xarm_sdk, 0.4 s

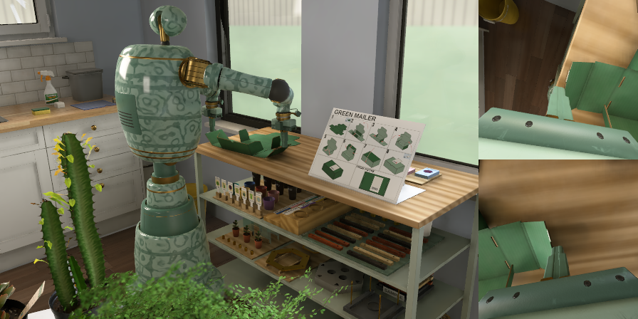R 483 -281 68, 0 -5 -100, 10 -99 5, 0. L 433 215 66, -1 4 -100, 9 -99 -4, 0. Base. Camera -993 -1754 677, 60 74 -31, 77 -64 -4
right.set_servo_cartesian([483.0, -280.6, 67.5, 176.9, 0.5, 5.9])
right.set_gripper_position(0)
left.set_servo_cartesian([433.1, 214.7, 66.3, -177.5, 0.6, 5.4])
left.set_gripper_position(0)
base.move(0.0, 0.0, 0.0)

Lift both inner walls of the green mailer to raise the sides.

right.set_servo_cartesian([483.4, -295.4, 62.7, 190.0, 0.5, 6.1])
right.set_gripper_position(309)
left.set_servo_cartesian([431.5, 229.3, 61.6, -190.6, 0.6, 5.3])
left.set_gripper_position(309)
